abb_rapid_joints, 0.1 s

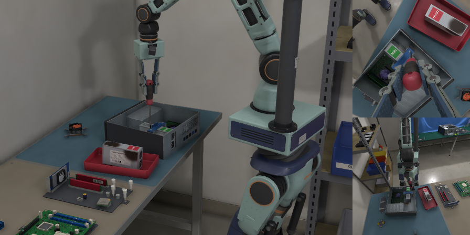R joints -31 23 -20 107 10 52 32, 478 113 264, 0 0 -100, 43 90 0, 29. Torso joints 435. Base. Camera -775 1574 945, 56 -73 -38, -79 -61 0
MoveAbsJ [-30.8,22.6,-20.3,106.6,9.8,52.2,31.7], vmax, fine, tool0;
g_MoveTo 28.7;
Set_torso [435.3];
Set_base [0.0,0.0,0.0];

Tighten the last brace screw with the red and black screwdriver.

MoveAbsJ [-25.8,21.9,-14.0,106.7,6.8,51.9,5.9], vmax, fine, tool0;
g_MoveTo 19.5;
